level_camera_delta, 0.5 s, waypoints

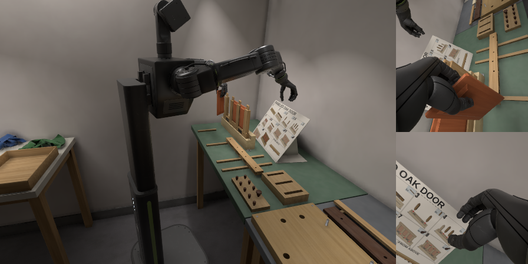R 494 287 1138, 1 100 1, 100 -1 9, 30, tips 12 18 105, 18 60 105, 4 61 105, -10 61 102, -23 63 92. L 145 314 1337, 0 100 0, -75 0 66, 9, tips 12 -26 105, 18 -47 106, 4 -47 105, -11 -45 102, -23 -43 92. Base. Camera 640, 0 39 92, 100 0 0

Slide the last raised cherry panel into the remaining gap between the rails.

R500500500500500500501t500500500m500500500r500500500l500500500 L565417639501429499491t499482494i500511496m500502499r501503499l501501499 B500500500
